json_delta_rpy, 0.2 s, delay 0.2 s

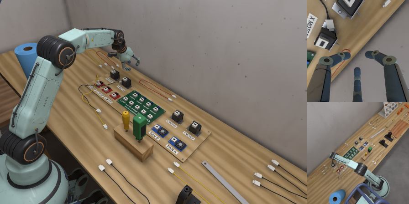R 654 142 981, 47 4 -88, 87 17 47, 45, tips 0 -29 147, 28 13 147, -28 14 147. Base. Camera -56 -659 1679, 55 47 -69, 68 -73 4

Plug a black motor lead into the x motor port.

{"arm": {"position": {"x": -18.7, "y": 6.8, "z": 0.3}, "rotation": {"roll": -2.8, "pitch": 3.3, "yaw": 6.8}, "grip": 0.43}}
